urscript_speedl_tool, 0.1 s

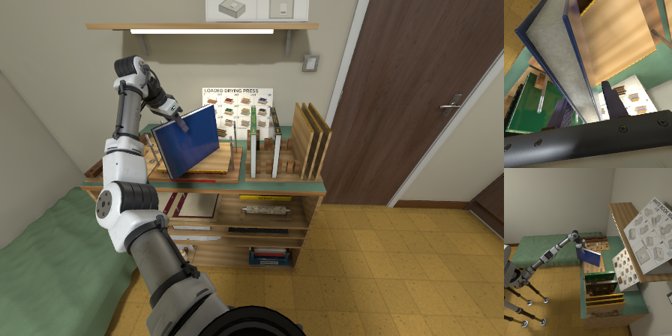R -273 298 618, 22 90 37, -85 0 52, 42. Base. Head 0 39. Camera 552, 0 63 78, 100 0 0

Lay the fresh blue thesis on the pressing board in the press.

speedl(in_tool([0.003, 0.001, -0.004, 0.01, 0.07, 0.04]), a=5)
rq_move(250)
set_base([0.000, 0.000, 0.00])
set_head([0.00, 0.00])
